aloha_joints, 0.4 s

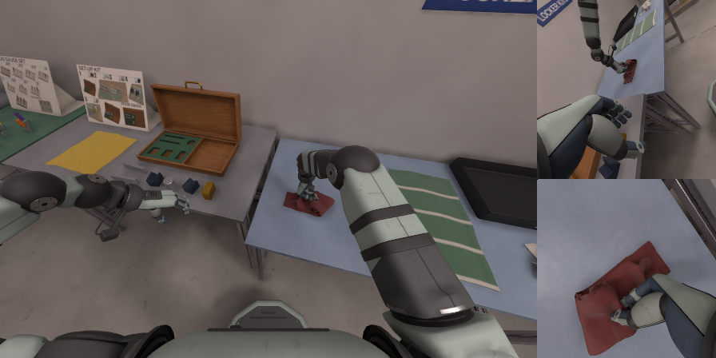R joints 106 -11 2 62 12 -47 -70, 548 -187 836, -22 -70 -68, 20 65 -73, 4, tips 13 25 106, 15 42 105, 4 41 106, -10 39 102. L joints 166 80 21 126 52 -22 -99, 384 273 997, 0 -1 -100, -50 86 -1, 42, tips 13 -12 104, 18 -67 105, 3 -67 106, -11 -67 102. Torso joints 738. Base. Head 0 50. Camera 131 2 1467, 64 0 -77, 0 -100 0
[2.897, 1.395, 0.369, 2.204, 0.902, -0.385, -1.723, 0.52, 0.013, -0.012, 0.104, 0.018, -0.067, 0.105, 0.003, -0.067, 0.106, -0.011, -0.067, 0.102, 1.846, -0.184, 0.043, 1.089, 0.215, -0.826, -1.229, 0.05, 0.013, 0.025, 0.106, 0.015, 0.042, 0.105, 0.004, 0.041, 0.106, -0.010, 0.039, 0.102, 0.738, 0.000, 0.000, 0.000, 0.000, 0.872]

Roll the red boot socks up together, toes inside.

[2.897, 1.395, 0.369, 2.205, 0.902, -0.385, -1.723, 0.52, 0.012, -0.012, 0.104, 0.018, -0.067, 0.105, 0.003, -0.067, 0.105, -0.011, -0.067, 0.102, 1.882, -0.152, 0.071, 1.133, 0.188, -0.792, -1.233, 0.56, 0.012, 0.003, 0.105, 0.018, 0.073, 0.107, 0.003, 0.076, 0.107, -0.013, 0.076, 0.103, 0.738, 0.000, 0.000, 0.000, 0.000, 0.871]
